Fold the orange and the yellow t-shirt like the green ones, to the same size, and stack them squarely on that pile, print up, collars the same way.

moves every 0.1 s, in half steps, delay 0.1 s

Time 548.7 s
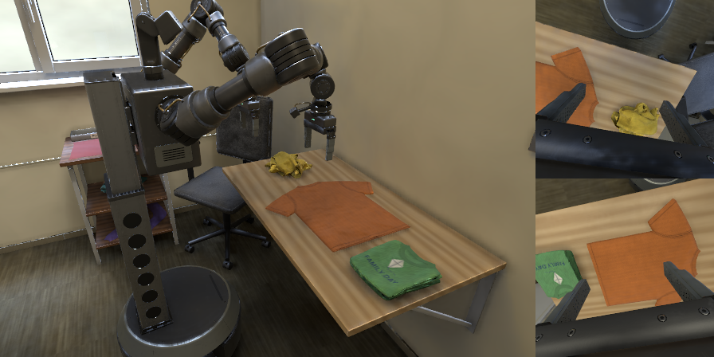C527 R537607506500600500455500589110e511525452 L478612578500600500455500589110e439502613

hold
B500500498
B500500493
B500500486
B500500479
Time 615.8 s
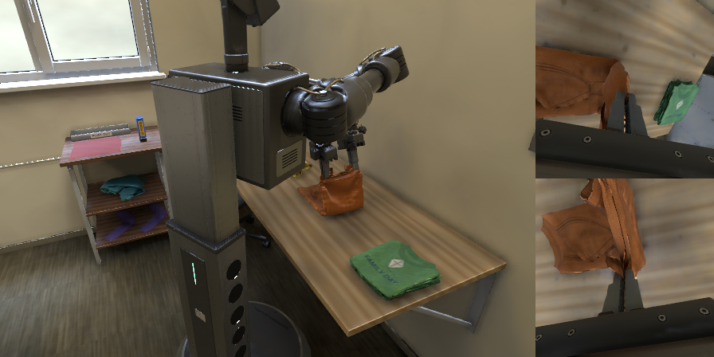C527 R549639529516598507542500409005e590541520 L580639543518590461538457418004e507560581

R507498489500504500500 L508500487 B500500505
R506498492 L506500487500502500500
R504500494500502500500 L504498492500502500500 B500500502
R503500495500502500500 L504498492
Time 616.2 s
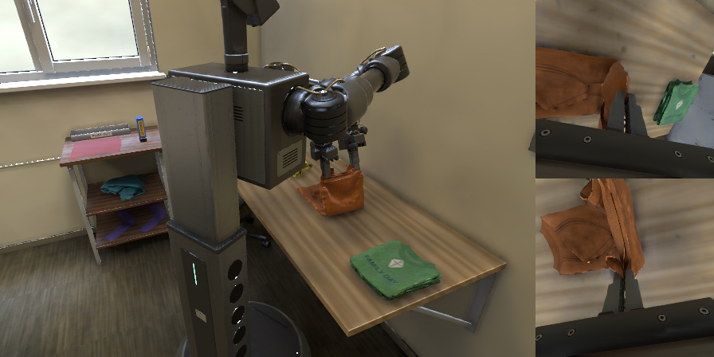C527 R550639528516598507541500409005e590541521 L581639542518591462538458418004e508560578

L503500495
R501500497 L503500495500502500500
R501500497
hold
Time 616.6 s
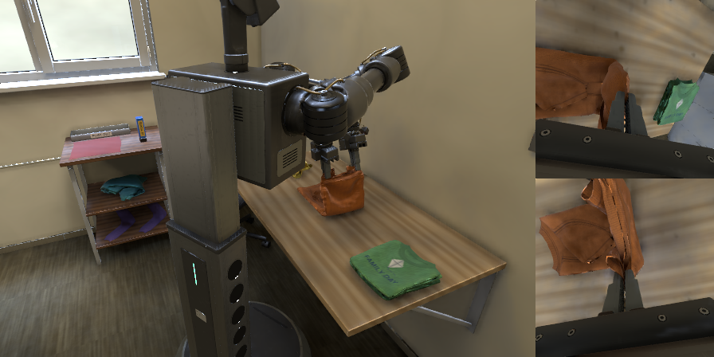C527 R550639527516598507541500409005e591541521 L581639541517591462537458417004e509559576

hold
hold
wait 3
Le501484502
Le500470500
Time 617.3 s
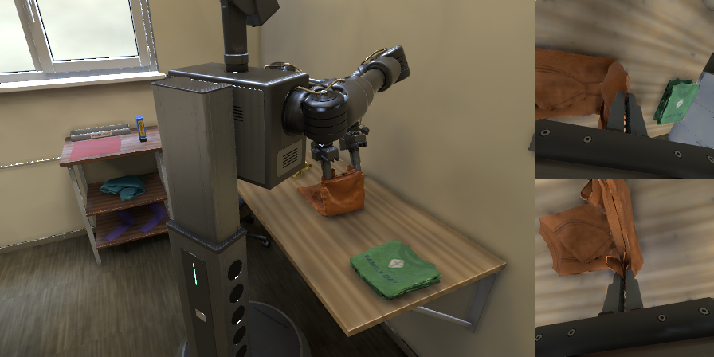C527 R550639527516598507540500409005e591541521 L581639541517591462537458417004e509559576

Le499468496
R498500501 L498500501
R497500505498502501500e492490502 L497500505e496486501
R496500514e483480507 L495500512497502499500e494490506
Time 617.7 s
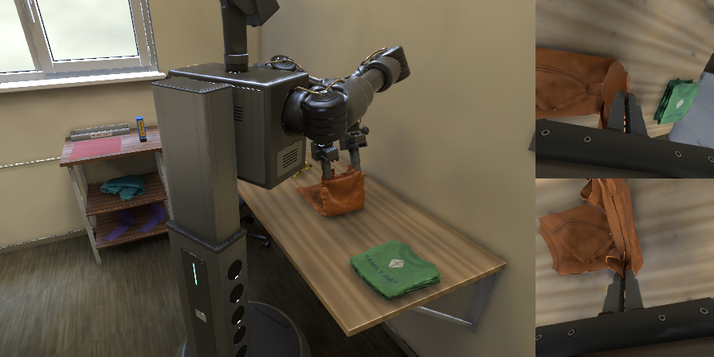C527 R550639527516598507540500409005e591541521 L581639541517591462537458417004e509554576

R490500522497502499500e475478514 L492500521e492498513
R487502531e472488517 L486502530
R483504539497500497500e467494521 L483504539
R481508544497500497500e456486527 L481506546497500499500
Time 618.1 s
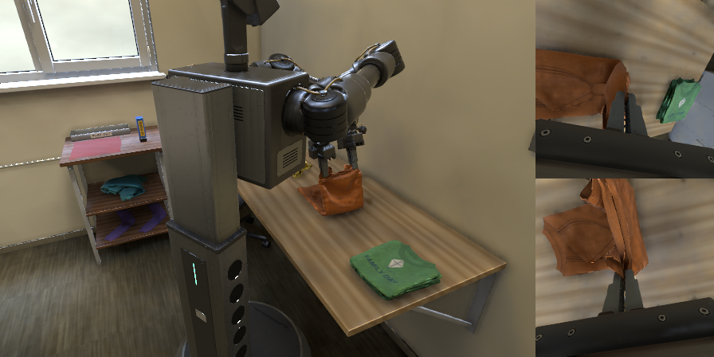C527 R548639532517598505539498408005e587538523 L579640546517590461536457417004e507553579

R478512549497500497500e448488529 L478512549
R477514554496500495500 L477516552497500499500
R477520554494500496500 L477520554497500499500
R479524551495500497500 L479522553
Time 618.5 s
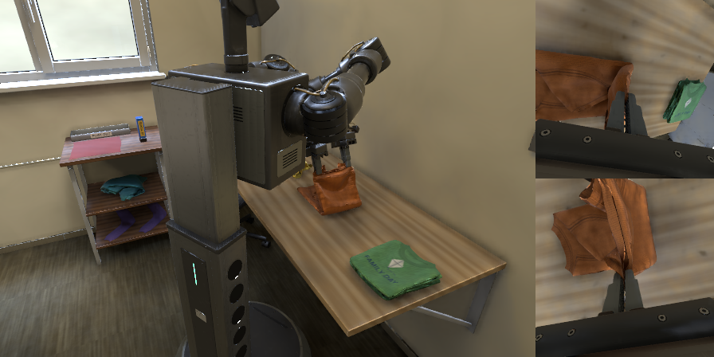C527 R543643544520598502539493408005e575537531 L574643557518590459535455418004e502555587

R481528550497500497500 L478528549497500499500
R479532547496500495500 L479532547497500499500
R479534547496498495500e458542526 L479536547497500499500
R479538545497498497500 L481538546497500499500
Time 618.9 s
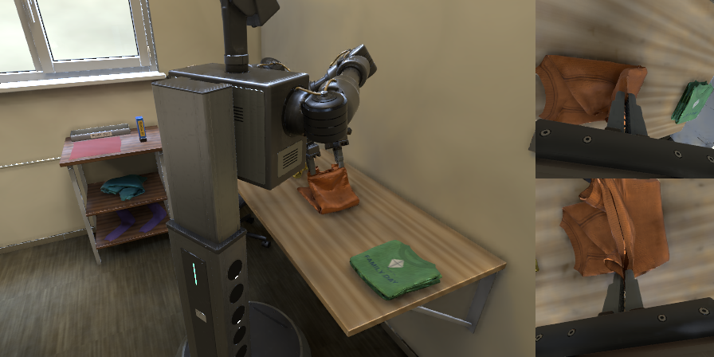C527 R539649554523597498539489409005e567545536 L570649567518589458535454418004e498559592

R482540542497500497500 L482540542497500499500
R483544539496500495500 L485542538497500499500
R484546537496500495500 L484546537
R484546535497500497500 L486548534497500499500
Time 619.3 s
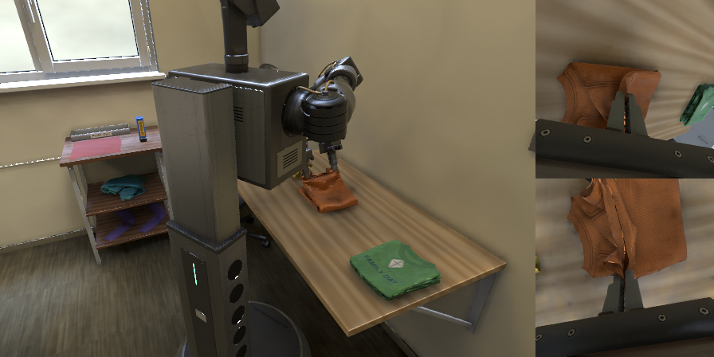C527 R536657561526597496539486409005e560551539 L567657575519588456535453419004e496564593

R485548532497500497500 L487550531
R488550529497500497500 L488548529497500499500
R491546524497498497500e465556507 L490546522
R492540520497498497500e475564502 L493540517
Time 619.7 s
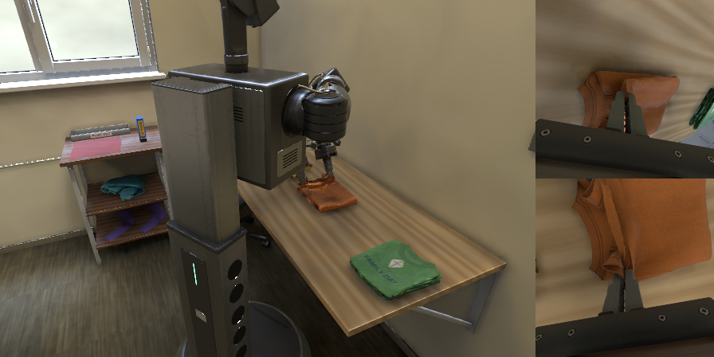C527 R533668568528596493539482410005e549563542 L564668582519587455534451420004e495574592

R492534513497500497500e484564497 L494534513e501522491
R500500500500500500500e498500501 L500500500
hold
hold
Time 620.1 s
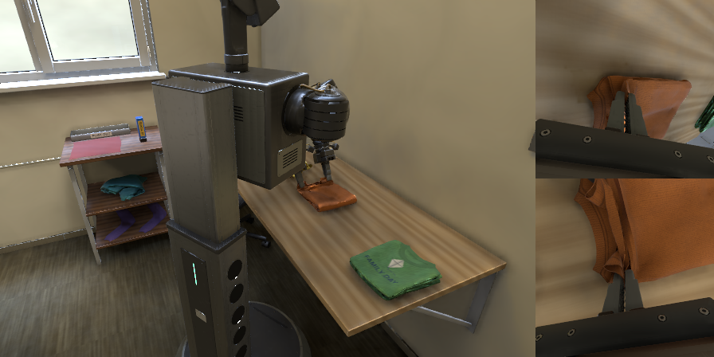C527 R532670570529595492539481410005e547570542 L564670583519587455534451420004e496576591

R499500496
L500500500
hold
hold
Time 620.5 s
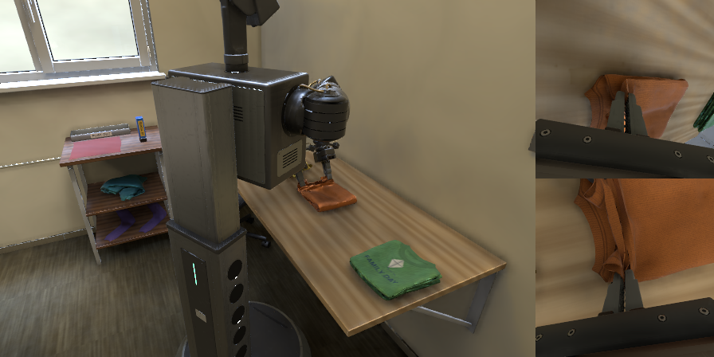C527 R532670569529595492539481410005e548567542 L563670582519587455534451420004e496575592

R498502501503500503500 L500502500
R499506503508500504500 L499506503
R499510504511500507500 L497510505497500499500
R498512507513500508500e535514491 L498512507
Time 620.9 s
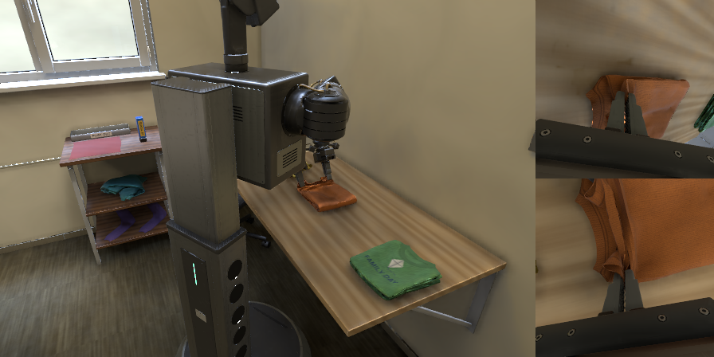C527 R532671569527596495539485409005e549567542 L563671583519587455534451420004e496576591

R496512508515500508500e540518487 L496512508
R497512505515500508500e538520488 L498512507
R499510504513502506500 L497510505498500501500
R497508505509502508500 L499508504
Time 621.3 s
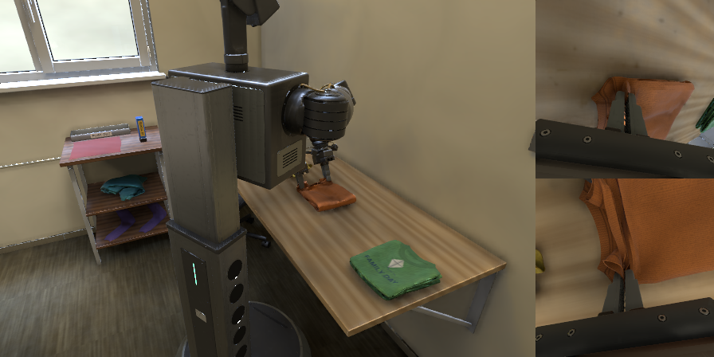C527 R532673571521598505540496408005e557570540 L563673584520587454534450420004e495578591

R497504503506500504500
hold
R500500500
hold
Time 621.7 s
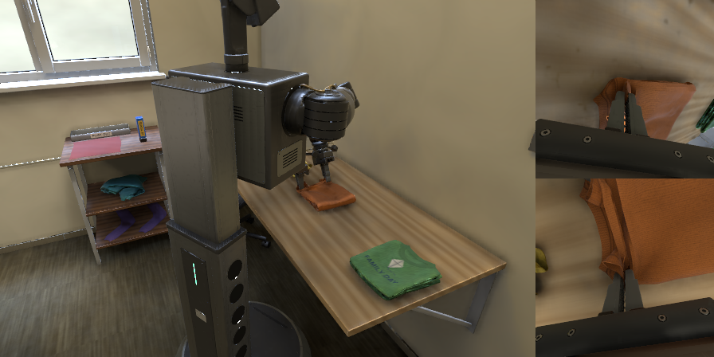C527 R532674571519598508540500408005e560571539 L563674585519586454534450421004e496580590

L500500500
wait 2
R499500503500500500526 L498498501500500500526
hold
R497500503 L499496503
R497498503e503510497 L499496504
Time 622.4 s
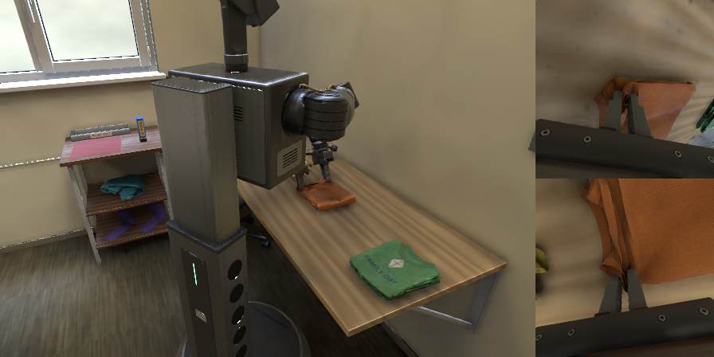C527 R532674572519598508540500408018e559571539 L562674585519587454534450420017e496579590

R497498505e503514497 L499496504
R499498504e503514497 L499496504
R498496507503500501500 L496494508503500501500
R497492509505500503500 L492490515504500501500
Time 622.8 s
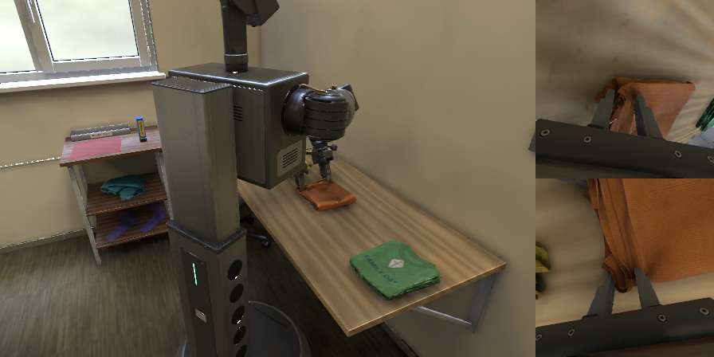C527 R531674573519598508540500408031e560573538 L562673585519586454534450421030e496579591

R494486514509500503500 L490484522507500502500
R493480517512500505500 L489478525510500505500
R492476513512500505500 L492472520512500505500
R496474508509500503500 L495470510510500505500
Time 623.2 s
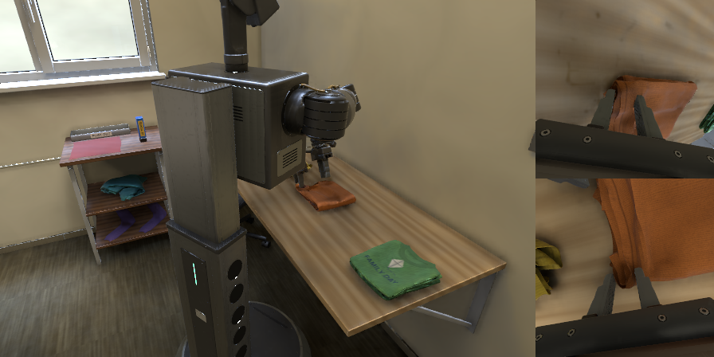C527 R530671575517598514540506408031e562572538 L561670590518589458535454418030e495575593

R499472504507500502500 L499468503508500504500
R500468500505500503500 L498466501508500504500
R501464497 L500464500508500504500
R503462495503500501500e510462499 L500462500508500504500e501470502
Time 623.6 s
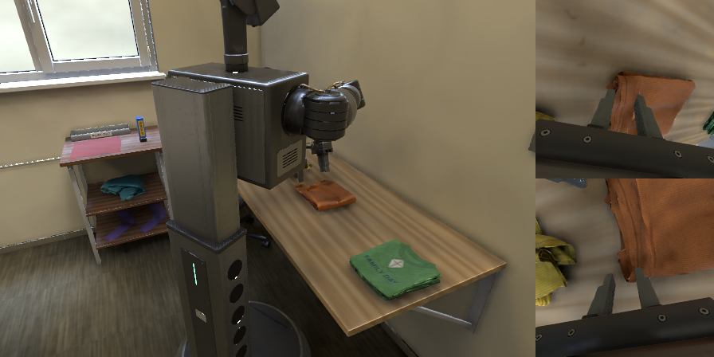C527 R529665576515597519539512409031e565568537 L560664591515592464536461416030e495567594

R501466496503500501500e508462499 L499468498507500502500
R503474495 L499476498
R501486496 L499488498503500501500
hold
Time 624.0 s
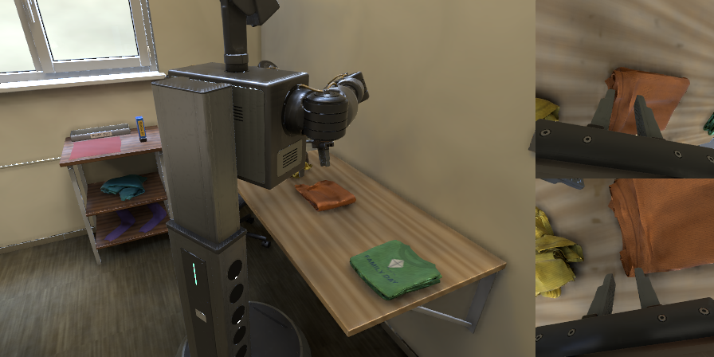C527 R530658575514597521539514409031e567561537 L560657591514594468537465414030e494561595

hold
hold
B500500496
B500500485
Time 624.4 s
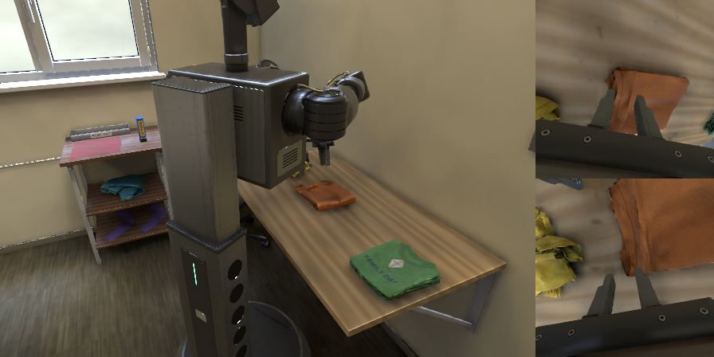C527 R530658575514597521539514409031e567561537 L560657591513594469537466414030e495561595

B500500468
R504500499 L503500497 B500500453
L505500496 B500500442
R503500497 L505500496 B500500435
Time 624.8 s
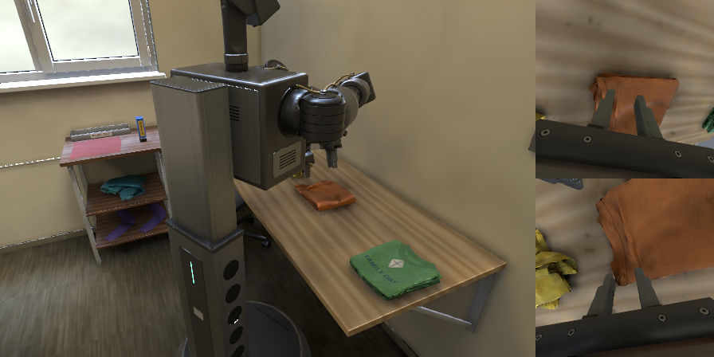C527 R538658570516597519531513406031e572561528 L569657583511594467530465411030e505561592

B500500431
B500500433
B500500440
B500500450
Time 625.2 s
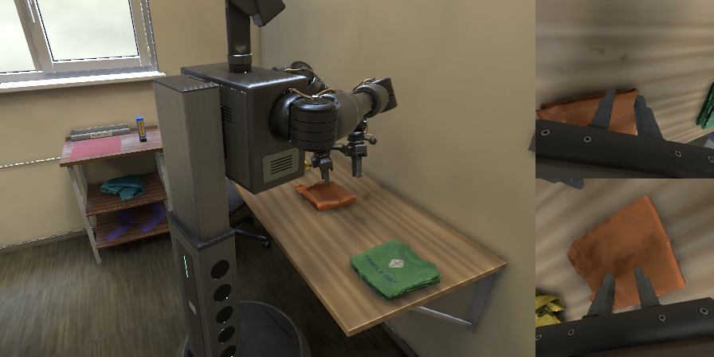C527 R557658553519597516511514402031e581561506 L590657559504594466511466407030e528561582

B500500462
L497498503 B500500478
hold
R497500503 L497500505
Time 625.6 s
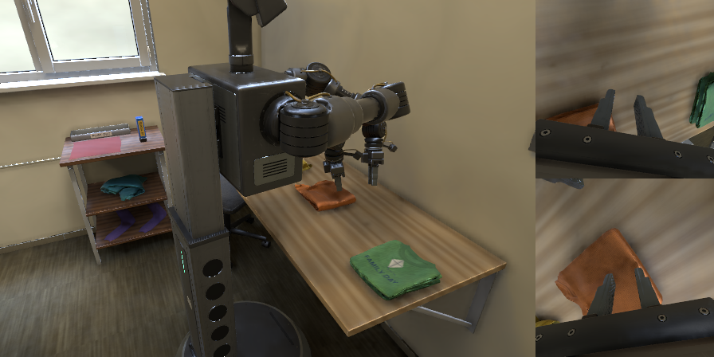C527 R566658542521597513499514401031e584561492 L599657544499594466499466406030e541561574

hold
hold
hold
R496502495500496500508 L496502499504496501508
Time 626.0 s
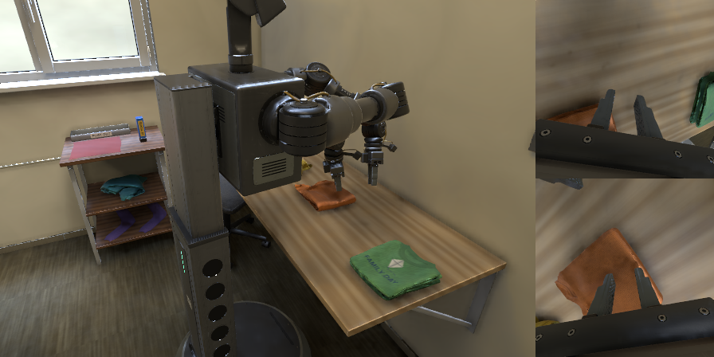C527 R565658542521597513500514401031e584561492 L599657545500594466500466406030e541561574

R489506493500492500500 L487506500509492501500
R482510489498488501500 L479512500513488502500
R477514486498484501500 L471516501518484503500
R474516483499480503500 L468518500520482504500
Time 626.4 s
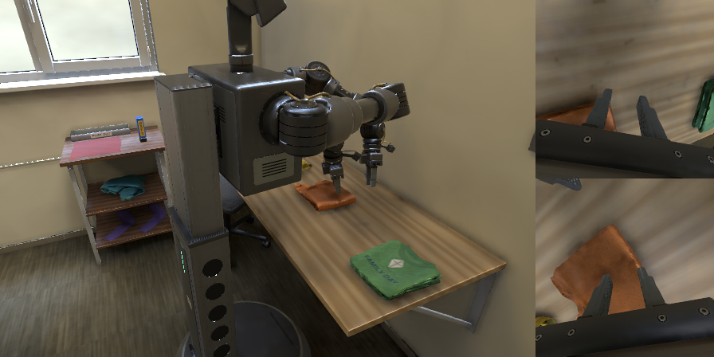C527 R563659541520597514504513401039e584562492 L597658545500596471505471404038e540560575

R473516481499480503500 L468520500523480505500
R473516481498480501500 L468520500523480505500
R473516481498480501500 L466518498522482503500
R474516483499480503500 L466518500522482503500
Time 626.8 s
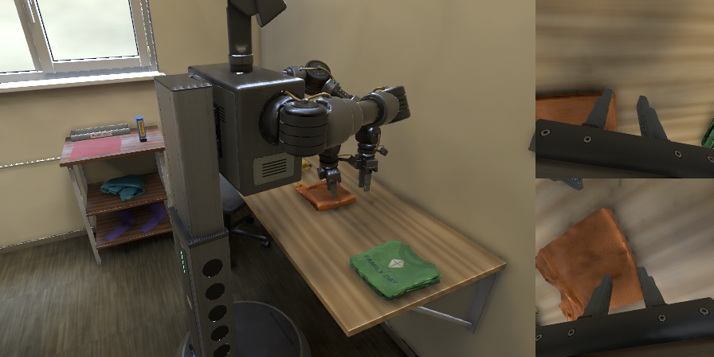C527 R558663538517597515518512402039e584564492 L590662545500599486519486403038e541559575

R474516483497480503500 L466518500523480505500
R474516483496480501500 L466518500521480506500
R475516483498480501500 L468516500520482504500
R479514486498484501500 L473512502518486503500
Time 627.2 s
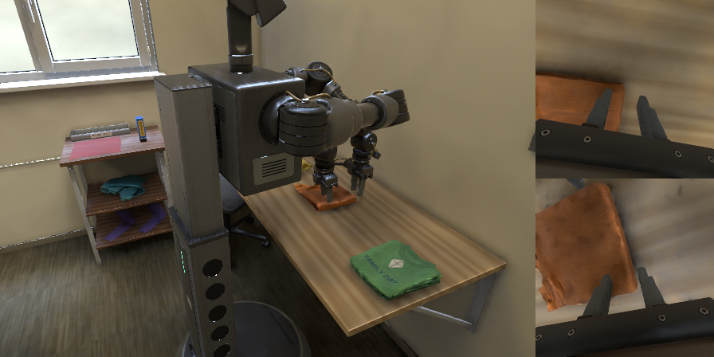C527 R552666534514598516532511406039e584567491 L584666545498600501532501405038e542560571

R484508490499490503500 L481508500511490503500
R492504496 L491504499507494502500
R499502498500498500500
R500500500 L500500500
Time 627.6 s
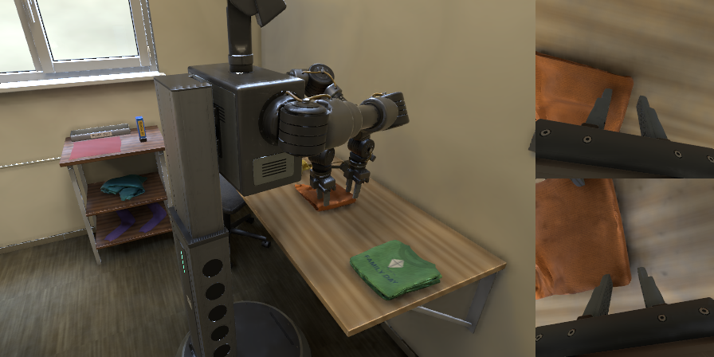C527 R549668532511598516539510409039e584569491 L579668545496599510539510409038e543561568

hold
hold
R500504500 L500504500
R500508500 L500510500
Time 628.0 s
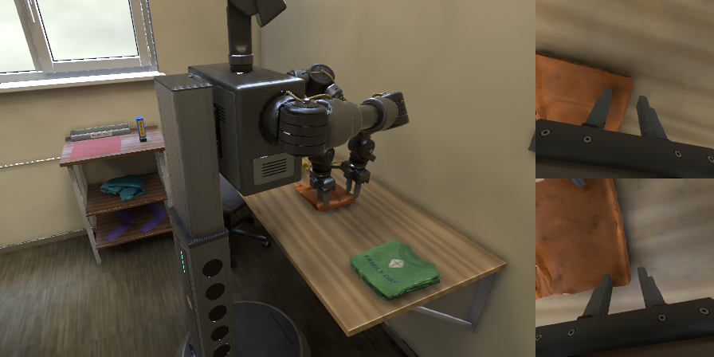C527 R549668532512598516540510409039e584569491 L579668545496599510539511409038e543562567

R499514503 L498516501
R497518503 L496518501
R497520503 L497520503e494526508
R497520503 L499520503e494530508
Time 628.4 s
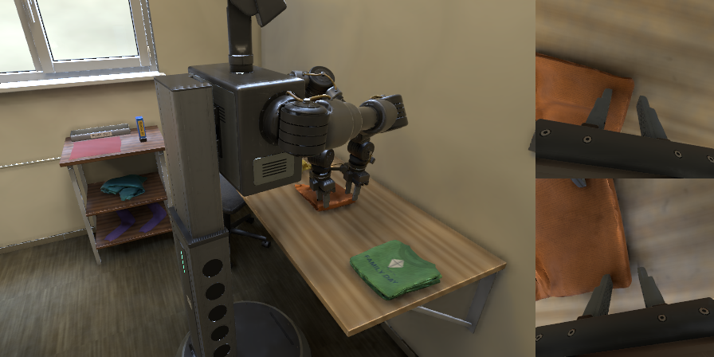C527 R549671532512598516540510409039e584571492 L579671545496599510539511409038e543564567

R499520504 L499522503498500501500e496528506
R497518503 L499522503e497526503
R497518503 L499520504
R497520503 L499520503
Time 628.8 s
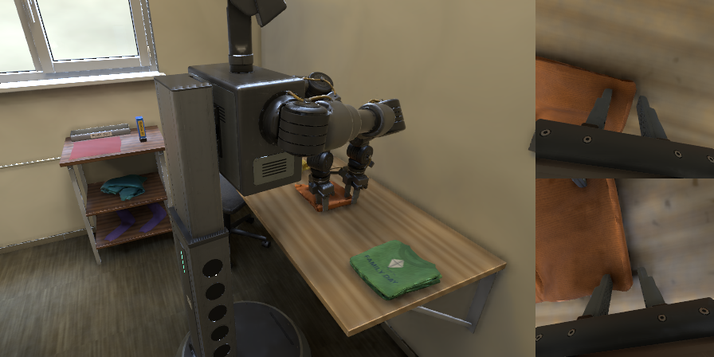C527 R549675533512598516540510409039e583574492 L579675546495599509539510409038e542569568

R499516503502502499500e498526494 L499516503
R498512501e503528489 L498512501
R500508500500500500500e503520491 L500508500
hold
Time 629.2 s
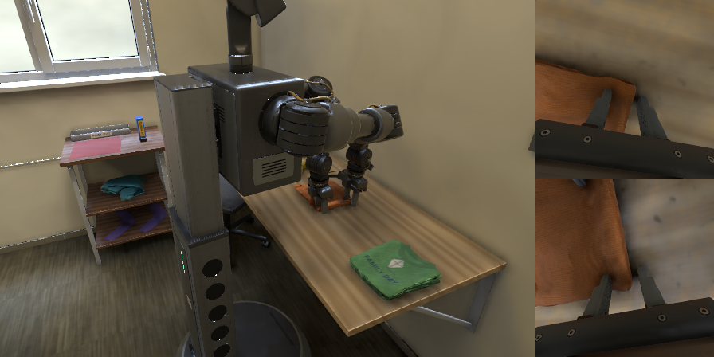C527 R548678533512598517539511408039e582578491 L579678546496599509539510409038e542572568

hold
hold
hold
R500504500500500500497 L498506501498500501497
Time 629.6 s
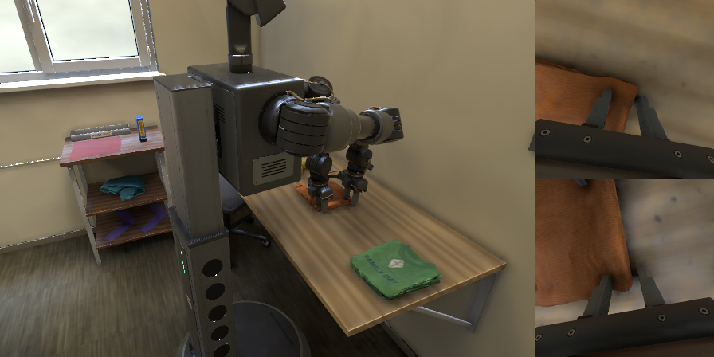C527 R548678533512598517539511409039e583579490 L579678546496599510539511409038e542572567

hold
hold
R502504499498500501497 L500506500497500499497
hold
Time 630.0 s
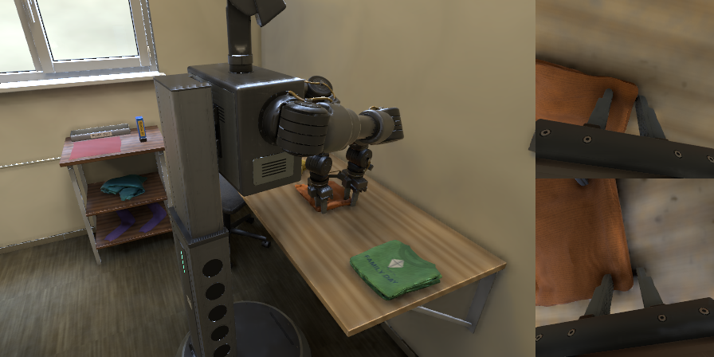C527 R548678534512598517539512409033e583579490 L579678546495599510539511409032e542572568

R502504499497500499497 L499506498498500501497
hold
R501504497498500501497 L501508497500500500497
hold
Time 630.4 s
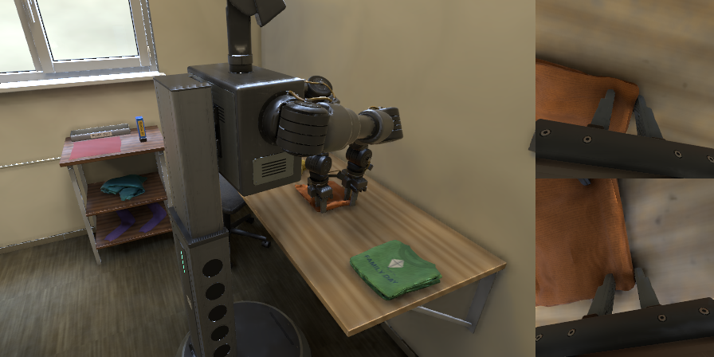C527 R548678534512598517539511409027e582579491 L578678546495599510539511409027e542572568

R501506497500500500497 L501506497497500499497
hold
R503504497497500499497 L499508498498500501497
R503504497
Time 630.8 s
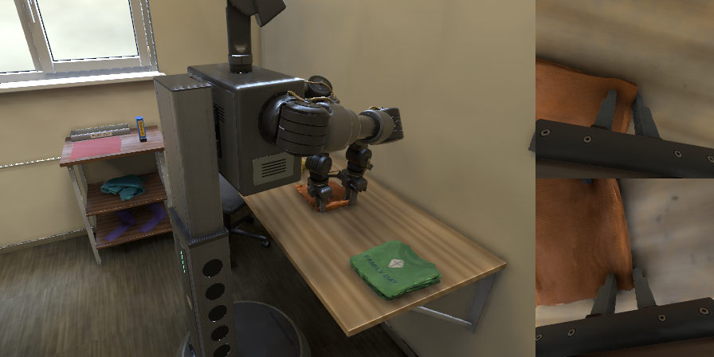C527 R548678534512598517539511409022e583579491 L579678546496599510540511409023e542572568

R501506497498500501497 L501508497498500501497
R501506497
R501506497498500501497
hold
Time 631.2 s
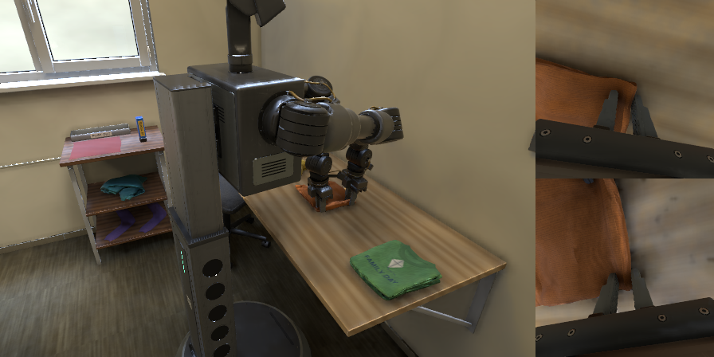C527 R548678534512598517539511409018e583579490 L579678546496599510540511409021e542572568

hold
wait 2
R502506499500500500491 L499508498497502499490
R502506499500500500491 L499508498497502499490
R504506499497500499495 L501508497498500501491
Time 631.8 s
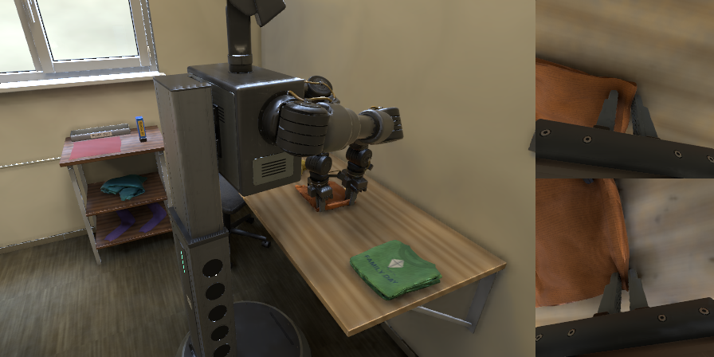C527 R548677534512598517539512409010e583579490 L579678546496599510539510409014e542572568

R504508499497500499495 L500510500498500501493
L500510500498500501493
L500510500498500501495
hold
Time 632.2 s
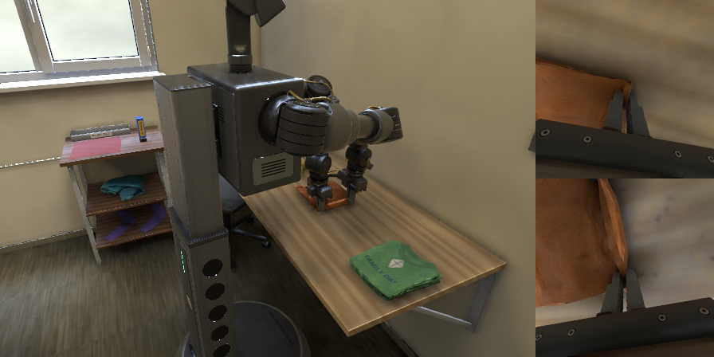C527 R548677534512598517539511409007e582579491 L579677546496599509539510409008e542572568

hold
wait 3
R503502501 L499504503
R501494504498502501500 L497496505498502501500
R497484509 L495486510
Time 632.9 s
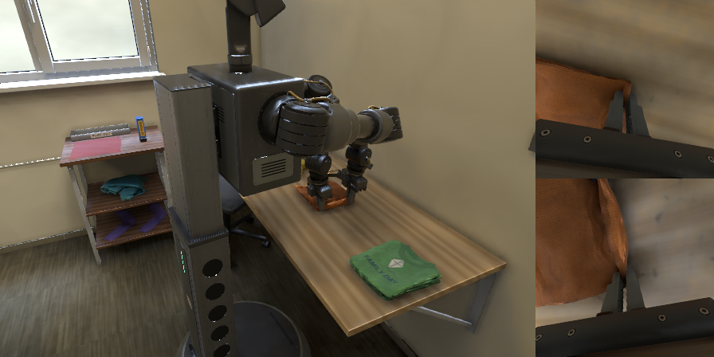C527 R548677534512598517539511408007e582579491 L578677546496599509539510409007e542571569

R494474514 L492476515500502500500
R490464520 L490464520
R490458522 L490456522
R488452523497500499500 L489452525498500501500
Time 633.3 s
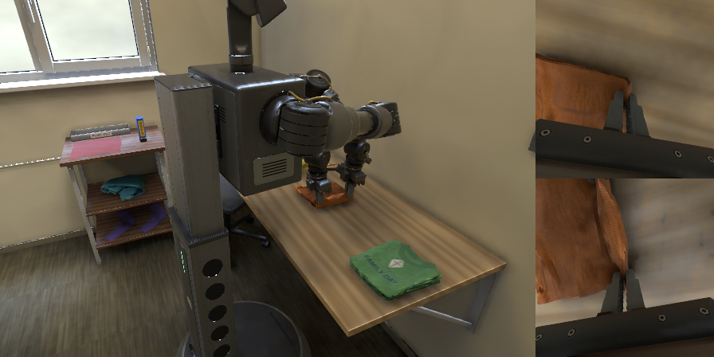C527 R546670538512598516538510408007e581574494 L577670550497600509538510408007e540565575

R490446526 L490446526
R488442527 L488444527497500499500
R487444525497500499500 L487444525
R488444523 L489442525498500501500
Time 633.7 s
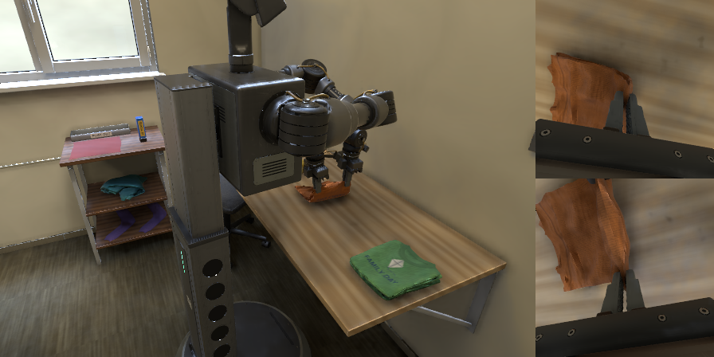C527 R544660542513598515538509408007e578568497 L575661555497600508538508408007e538559581

R490446522 L490444522498500501500
R492446521497500499500 L492446520
R494446521e475426519 L493446519497500499500
R493444519497500499500 L494444521496500499500e480456523
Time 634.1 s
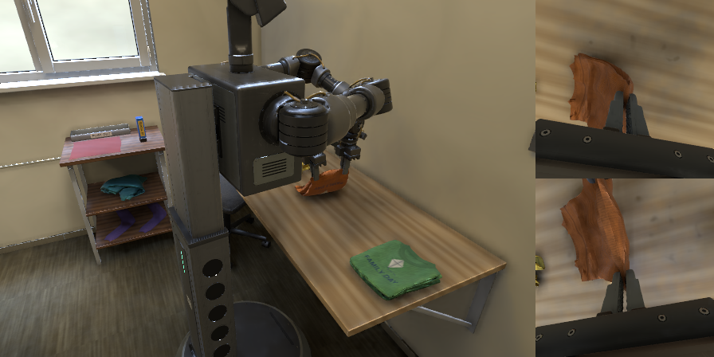C527 R542649547513598513538507408007e575560501 L573649559497600506538507408007e534550588

R493442519497498499500 L492442520496500499500e478456524
R491442518496498499500 L493442517496500499500e478456522
R495442516496498499500e471438509 L495444518497498499500
R497444516496498499500e471436507 L497444518497498499500
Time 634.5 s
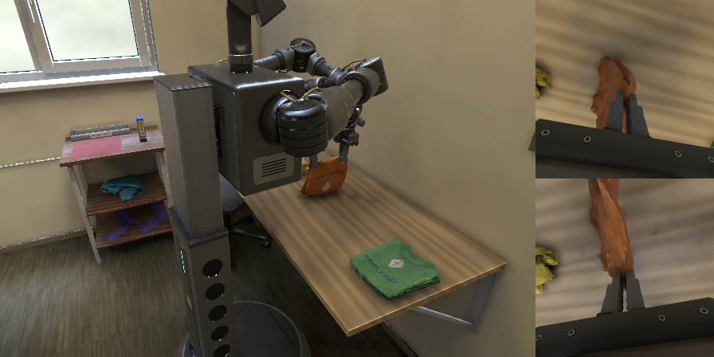C527 R541637551514598511539504408007e570547503 L571637563498600503539504408007e529541593

R497444516497498497500 L495444516496498499500
R496450514497498499500 L494448514496498499500
R497454511497498499500 L497454516497498499500
R501462508496498499500e492486501 L500464513497498499500
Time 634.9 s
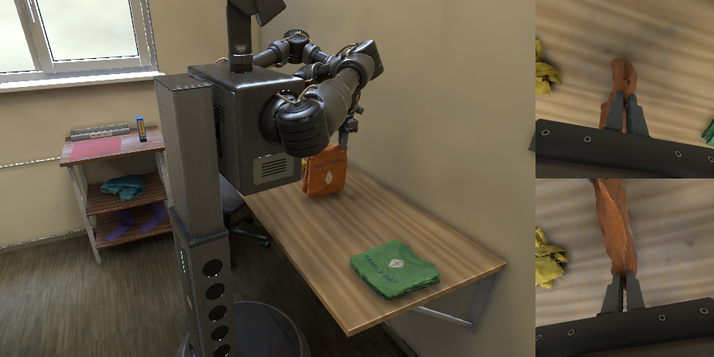C527 R540625554515598508540502408007e564534504 L570625567500600501540501408007e523532597

R502468506497496499500e496496501 L501470510497496499500
R503478503 L502478506498496501500
R506484500500494500500 L503482503500494500500
R509488495500492500500 L503486503500492500500
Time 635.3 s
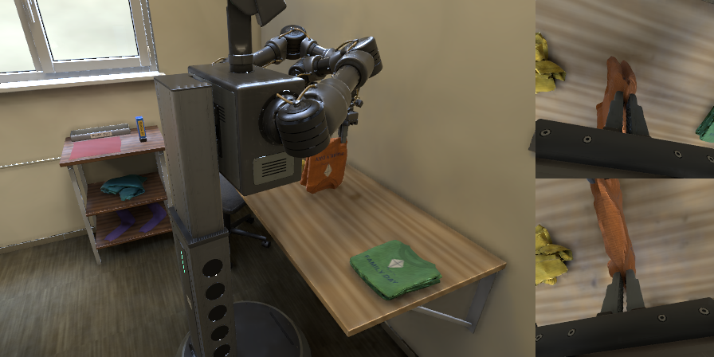C527 R541620555516598508542500409007e564533504 L571621569500600499542499409007e521530599

R510488493500488500500 L506486504500488500500
R513488489500484500500 L506488506501484502500
R515488487500480500500 L506490506501482502500
R518490484500478500500 L506492504500478500500
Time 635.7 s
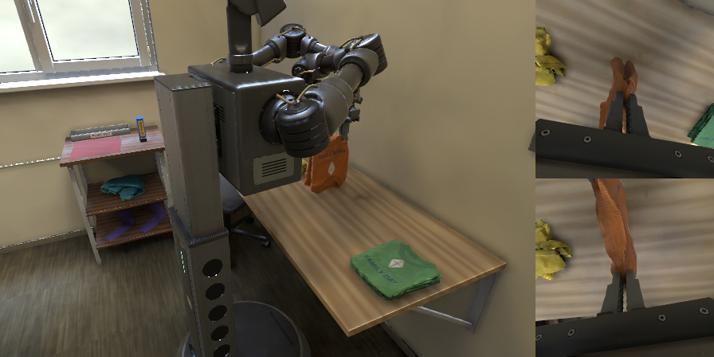C527 R543618553515598509552500414007e568531501 L572618570499600499552500414007e521529598

R522490482500476500500 L504490505498476501500
R523490480500472500500 L504490505499472503500e498488494
R525492479500470500500 L504492505499470503500e499480490
R528492476500468500500 L504492505500468500500e498486494
